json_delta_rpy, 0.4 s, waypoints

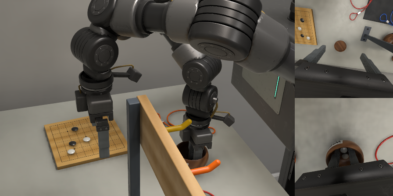R 304 1 22, 0 0 -100, 0 100 0, 27. L 580 120 235, 0 0 -100, 0 100 0, 110. Base. Camera 662 868 784, -21 -83 -52, -97 24 1

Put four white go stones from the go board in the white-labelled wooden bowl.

{"right": {"position": {"x": 0.1, "y": 0.3, "z": 29.9}, "rotation": {"roll": 0.0, "pitch": -0.1, "yaw": 0.0}}, "left": {"position": {"x": -0.1, "y": -0.1, "z": 0.2}}}
